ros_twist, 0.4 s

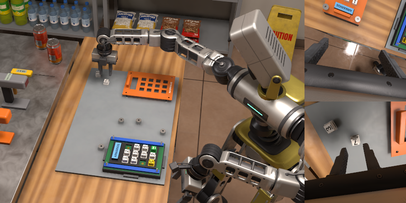R 306 -711 83, 0 0 -100, -68 74 0, 34. L 540 65 234, 33 -27 -90, -64 -77 0, 110. Base. Camera 1146 654 1472, -45 -55 -70, -79 61 3

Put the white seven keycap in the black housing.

right_twist: {linear: {x: -0.002, y: -0.001, z: -0.014}, angular: {x: 0.01, y: 0.00, z: -0.01}}
right_gripper: {position: 0.034}
left_twist: {linear: {x: 0.000, y: 0.000, z: 0.000}, angular: {x: 0.00, y: 0.00, z: 0.00}}
left_gripper: {position: 0.110}
cmd_vel: {linear: {x: 0.000, y: 0.000}, angular: {z: 0.000}}
